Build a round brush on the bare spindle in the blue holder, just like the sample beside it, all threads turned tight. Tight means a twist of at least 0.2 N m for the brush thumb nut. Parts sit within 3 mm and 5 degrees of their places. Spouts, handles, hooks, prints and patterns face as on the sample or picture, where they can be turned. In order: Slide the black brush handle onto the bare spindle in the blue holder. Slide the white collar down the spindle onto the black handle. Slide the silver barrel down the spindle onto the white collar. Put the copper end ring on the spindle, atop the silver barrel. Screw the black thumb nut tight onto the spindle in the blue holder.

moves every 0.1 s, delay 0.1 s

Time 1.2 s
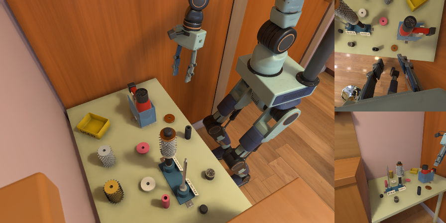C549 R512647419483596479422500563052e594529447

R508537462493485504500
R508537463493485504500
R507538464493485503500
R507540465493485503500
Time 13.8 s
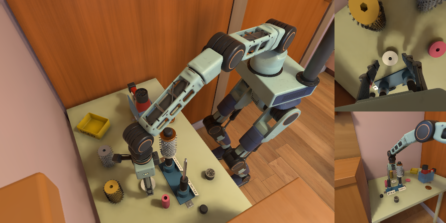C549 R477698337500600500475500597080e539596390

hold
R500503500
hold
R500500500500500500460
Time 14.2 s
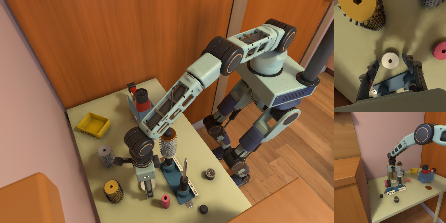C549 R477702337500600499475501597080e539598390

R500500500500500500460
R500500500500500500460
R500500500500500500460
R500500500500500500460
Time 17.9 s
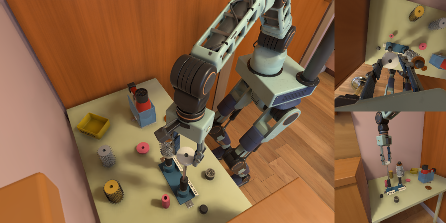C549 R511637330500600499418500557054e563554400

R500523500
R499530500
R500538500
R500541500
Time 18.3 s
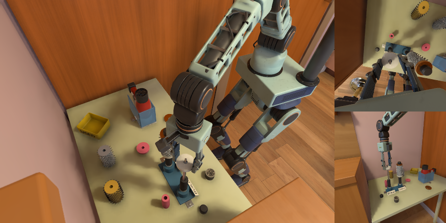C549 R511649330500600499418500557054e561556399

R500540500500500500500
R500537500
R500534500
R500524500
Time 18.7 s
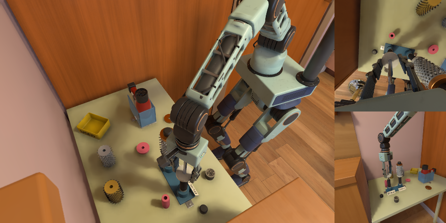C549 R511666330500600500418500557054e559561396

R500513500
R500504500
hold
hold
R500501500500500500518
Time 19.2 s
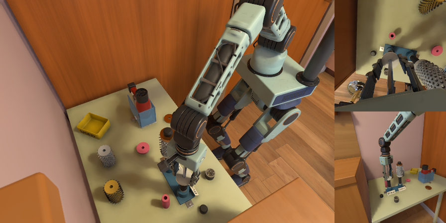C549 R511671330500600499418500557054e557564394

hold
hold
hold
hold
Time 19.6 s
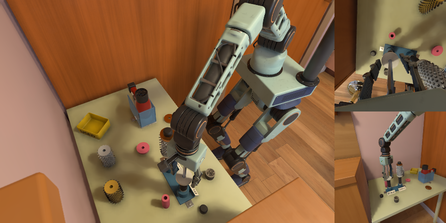C549 R511672330500600499418500557072e557564394

hold
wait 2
R500484500
R500468500499500500500
R499456501498500501500
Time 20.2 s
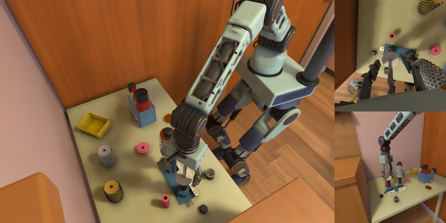C549 R511665330500600499418501557072e559561396

R497452502497500502500
R493449503497500503500
R488451505497500502500
R479455508496500502500
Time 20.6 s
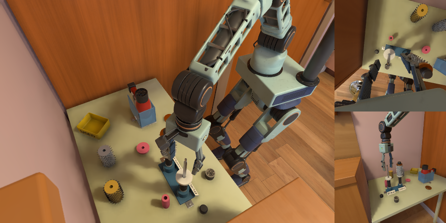C549 R509646331496600494418500557072e562554401

R472464513497499502500
R463478517497499502500
R455492519496500503500
R453507521496500503500
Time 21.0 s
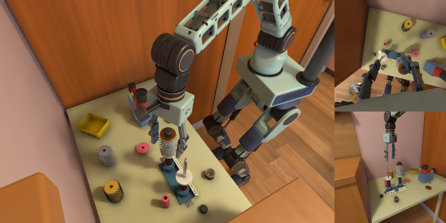C549 R492632338493599488417501556072e558552409

R455515520497500503510
R458521519497500502500
R459526519496500503500
R459528519496500503500
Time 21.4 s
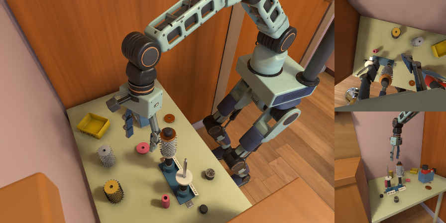C549 R473641347489598483417501556082e548558412

R462528517496500503500
R462529516496500503500
R462529517496500503500
R462530517497500503500
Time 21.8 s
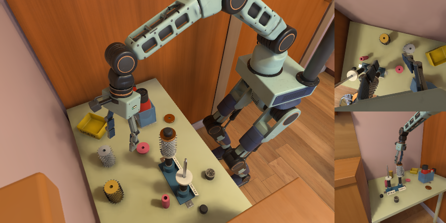C549 R456653354486596477417501556082e538566416

R462531517497500503500
R464533516496500503500
R466534516496500503500
R474532512497500503500
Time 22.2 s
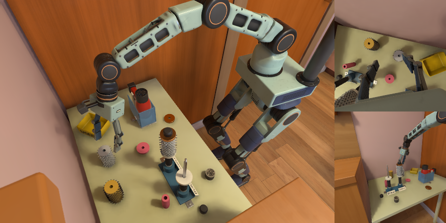C549 R442666360483595473417501556082e530576418

R483526507
R492514503
R497505501
hold
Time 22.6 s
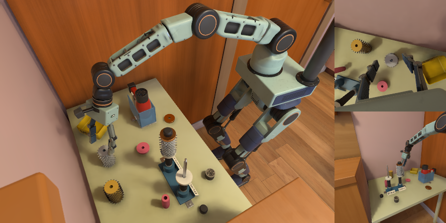C549 R435675363481594471417501556082e524587420

hold
R501510500
R501521500
R500527500
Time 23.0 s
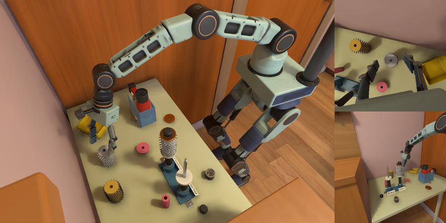C549 R435680363481594471417500556082e524588420

R499524499
R500519500
R500512500
R501506500
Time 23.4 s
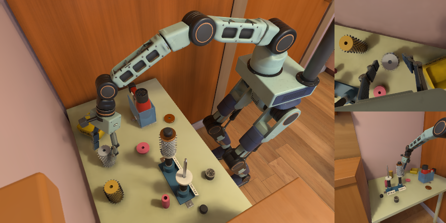C549 R435688363481594471417500556082e523592420

R500502500
hold
R500500500500500500460
R500500500500500500460
R500500500500500500460
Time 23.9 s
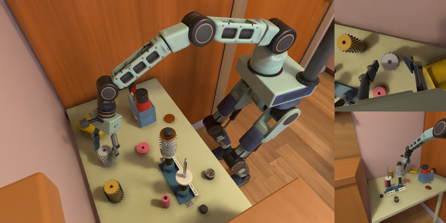C549 R435689363481594471417500556077e522593420

R500500500500500500460
R500500500500500500460
R500500500500500500490
R500500500500500500490
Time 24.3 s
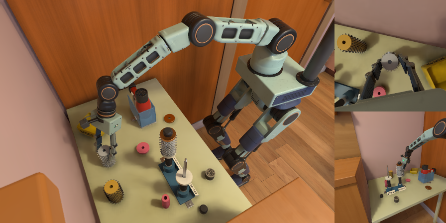C549 R435689363481594471417500556057e522593419

R500500500500500500490
hold
hold
R503489497
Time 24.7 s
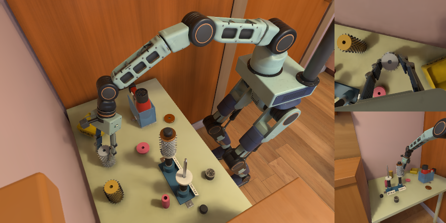C549 R435689363481594471417500556056e522593419

R508477494500501500500
R516466488500505500500
R523462482500509500500
R528461479500510500500
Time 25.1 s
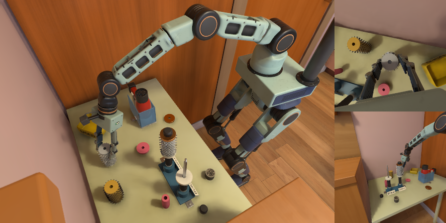C549 R440678359479594472420500560056e529580417

R530463477500510499500
R531465477501510499500
R531467477501511499500
R533467477500511500500e533474483
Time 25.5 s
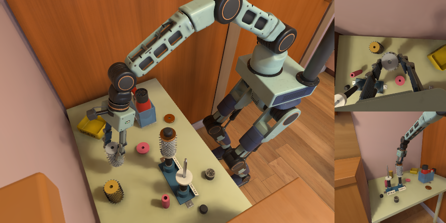C549 R453662349475594476430500572056e542565410

R533467480500510500500e533476485
R534466481500510500500
R534466483500510500500
R535467485500510499500
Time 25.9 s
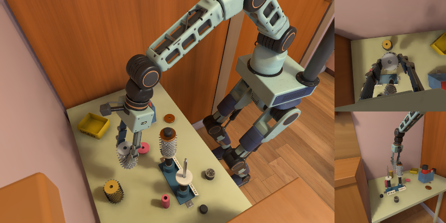C549 R468647341471594480443501582056e557555405

R536468487501510499500
R538466488501510500500
R538467489500510500500
R539467491500511499500
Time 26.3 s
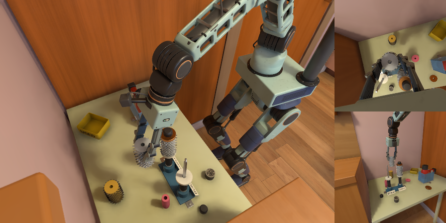C549 R485633335469594484457500590056e571547405

R539469493500511499500
R541470492500510500500
R541475492500509500500
R534490493500507500500
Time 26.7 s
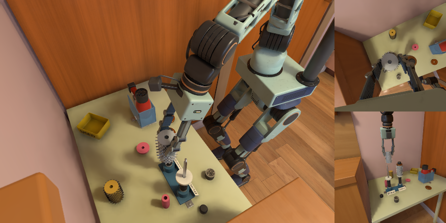C549 R500621332467594489470501595056e580543406

R524504495
R512508498501501499500
hold
hold
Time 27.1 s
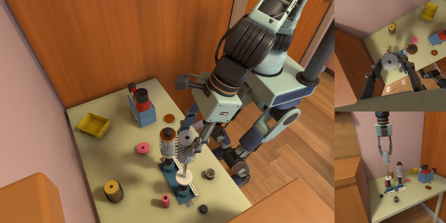C549 R512620330467594492477500597056e585541407

hold
R500505500
R500511500
R500514500
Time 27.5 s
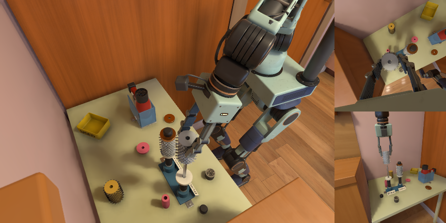C549 R511620330467594491476501597056e585541406

R500514500
R500520500
R500527500
R500535500
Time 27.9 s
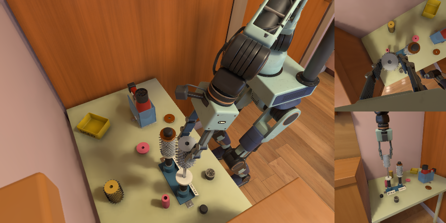C549 R511628330467594491476501597056e585542405

R500539500
R500541500
R500538500
R500526500
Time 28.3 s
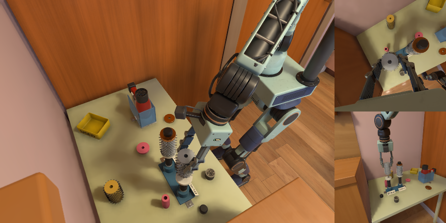C549 R511647330467594492476500597056e582546399

R500514500
R501505500
hold
hold
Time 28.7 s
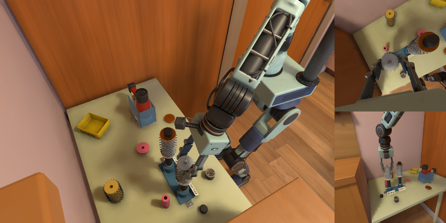C549 R511652330467594491476501597056e582547398

hold
R500501500500500500518
hold
hold
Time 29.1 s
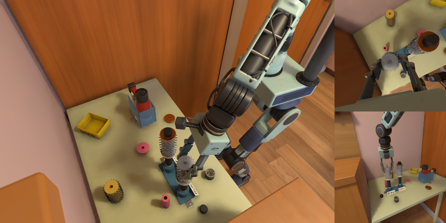C549 R511653330467594491476501597064e582547398

hold
hold
hold
R500484502500500499500
R501469505
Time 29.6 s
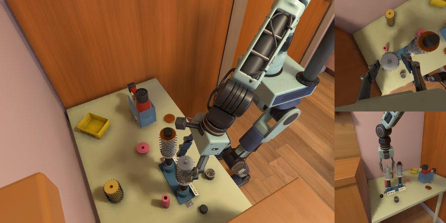C549 R511653330467594491476501597074e582547398

R504462515500498498500
R507467526501497496500
R510483538501497495500
R513503544502497495500
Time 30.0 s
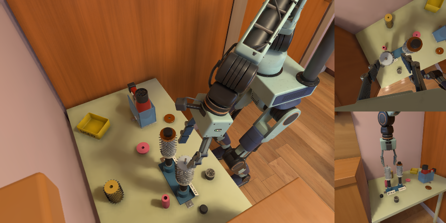C549 R513638337470595491474501597074e584541408

R513517546502497496500
R511524544502497496500
R509527543502497495500
R507529543502497495500
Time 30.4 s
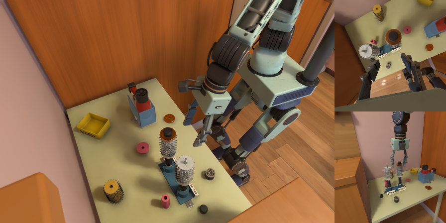C549 R518643356476597491469501595074e586535420

R503530544502497496500
R500529542502497496503
R496529541502497496500
R492529541502497496500
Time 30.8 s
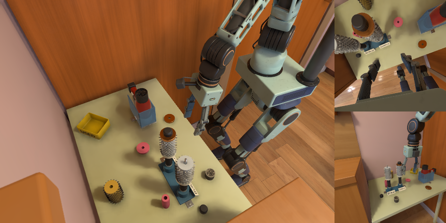C549 R519658377484598493464501593077e583534425

R488529541502496495500
R484529540502496496500
R481529539503497496500
R479528537503497496500
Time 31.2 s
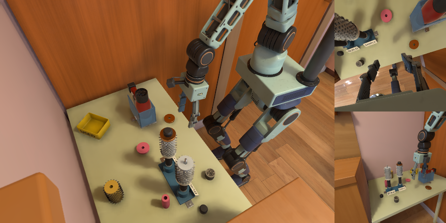C549 R513671395491599495459501591077e571538425

R478529536502497496500e467516499
R479530536502497496500
R479531535502497497500
R481532531502497497500
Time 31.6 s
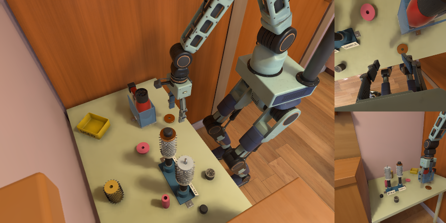C549 R504684411497600498455501589077e555546426

R486531523
R491528514501499500500
R496516506
R499505502
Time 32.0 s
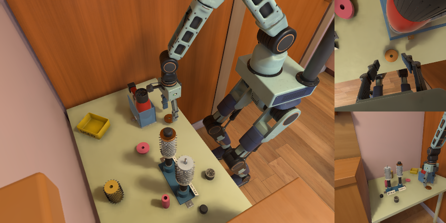C549 R498696419500600499453501588077e546553427

R500500500500500500500
hold
hold
R500508500
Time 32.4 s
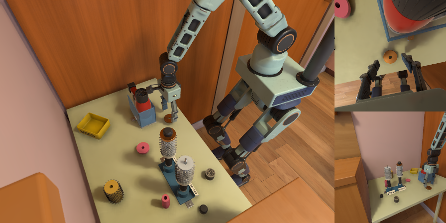C549 R498697420500600499452500588077e545554427

R500516500
R500516500
R500512500
R500506500
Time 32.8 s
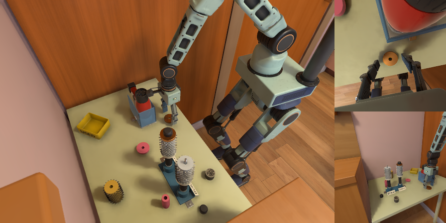C549 R498703420500600500452500588077e541558427

hold
hold
R500500500500500500460
R500500500500500500460
R500500500500500500460
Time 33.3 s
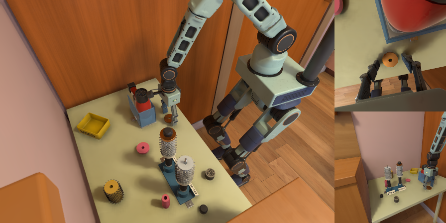C549 R498704420500600500452500588077e541558427

R500500500500500500460
R500500500500500500460
R500500500500500500490
R500500500500500500490
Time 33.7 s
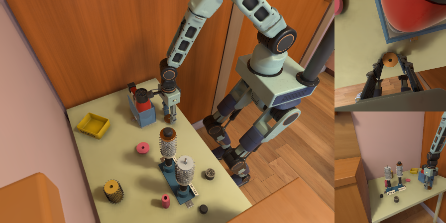C549 R498704420500600500452500588051e541558427

R500500500500500500490
hold
hold
R501489498
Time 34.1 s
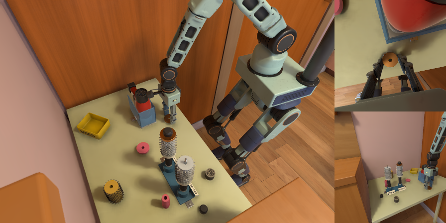C549 R498704420500600500452500588050e541558427

R503476495
R508465487
R513460479
R517460473
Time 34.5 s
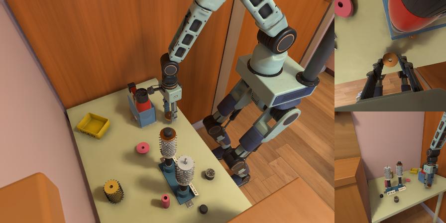C549 R499695417500600499452501588050e547552426

R519464470
R520467467
R520470465
R520471463
